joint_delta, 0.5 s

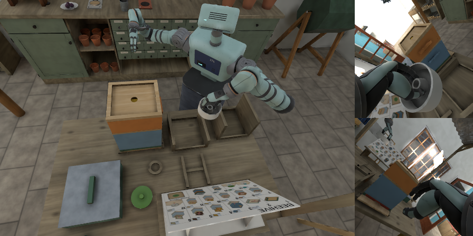R joints 2 67 59 128 130 -86 20, 400 -360 350, 39 27 -88, 72 50 48, 30, tips 13 18 105, 21 61 105, 5 60 105. L joints 91 79 -34 104 134 -102 39, 517 217 388, 0 1 -100, -70 71 0, 24, tips 13 -20 105, 20 -57 105, 6 -57 105. Torso joints 140. Base. Camera 1014 343 985, -50 -28 -82, -59 80 8

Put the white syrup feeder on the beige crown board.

R500499500500500500500500t500500500i500499501m500501501 L600354457522530495514485t501486497i499507498m500508497 B500500500
